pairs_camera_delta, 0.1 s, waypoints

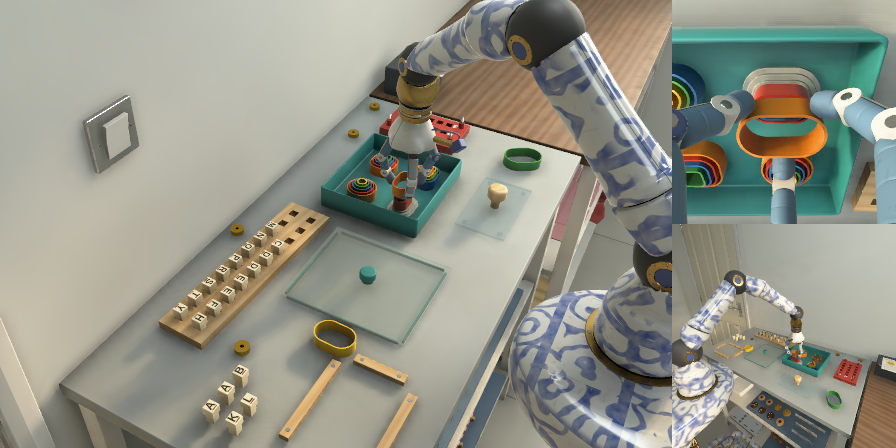R 138 -80 1347, -3 77 64, -86 31 -41, 45, tips 0 -31 147, 25 14 147, -27 15 146. Base. Camera 864, 2 -77 -64

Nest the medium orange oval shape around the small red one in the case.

position x=+2 y=+1 z=+4 rotation rx=+0.4 ry=+0.1 rz=+0.0 grip=-14 thumb thumb_x=+0 thumb_y=+3 thumb_z=-1 index index_x=-4 index_y=-2 index_z=-1 middle middle_x=+5 middle_y=-2 middle_z=-1 | base forward=+0 left=+0 turn_left=+0.0
